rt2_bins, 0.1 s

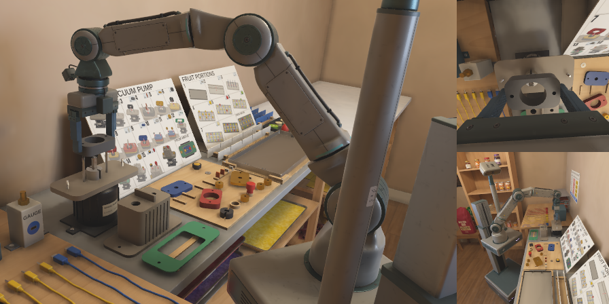R 476 440 210, -1 0 -100, 56 -83 -1, 92. Base. Camera -482 594 563, 82 -44 -35, -44 -89 9

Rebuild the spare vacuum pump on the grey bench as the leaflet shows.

0 128 128 126 127 128 128 66 128 128 128
